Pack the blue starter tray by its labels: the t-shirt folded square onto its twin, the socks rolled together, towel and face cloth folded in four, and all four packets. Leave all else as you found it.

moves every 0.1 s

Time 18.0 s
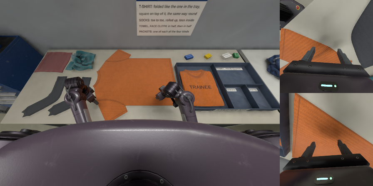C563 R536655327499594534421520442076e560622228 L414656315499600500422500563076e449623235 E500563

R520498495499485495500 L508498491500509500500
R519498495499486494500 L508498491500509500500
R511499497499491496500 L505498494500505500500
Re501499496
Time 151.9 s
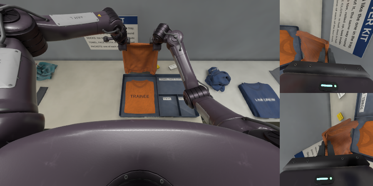C563 R522613405499577564499564423007e561598295 L469613405498577564500436577008e419536309 E500563

R500513482 L500513482499500500500
R500512478499500500500 L500512478499500500500
R500511477 L500510477e494502498
R500509477498500500500 L499509478499500500500e496501499
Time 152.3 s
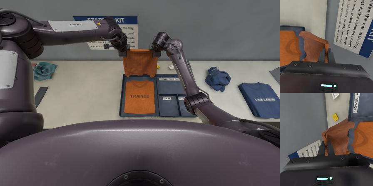C563 R522619396499578563500563422007e563604289 L469619396499578563501437578008e415537309 E500563

R500509478 L499508479e494503498
R500508479499500500500 L500509479499500500500e495502498
R500508479 L500508478498500499500
R500507478499500500500 L499507478
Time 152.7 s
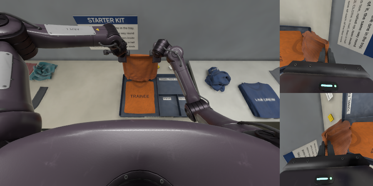C563 R521623387499579562499562421007e564609282 L468623387499579561500439579008e412537307 E500563

R500508478498500500500 L500508478499500500500
R500509479 L500509479
R500510480 L500510480499500500500
R500511481499500500500 L500511481
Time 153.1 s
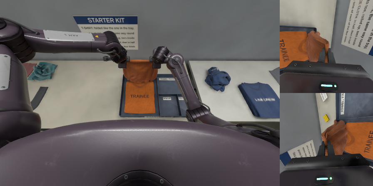C563 R522628379499579561499561421007e566613276 L469628379499580560501440580008e409538306 E500563

R500512481 L500511481499499500500
R500512481499500500500 L500512481
R501513481 L500513481499500500500e500505501
R500513482499499499500 L500513481e499505500
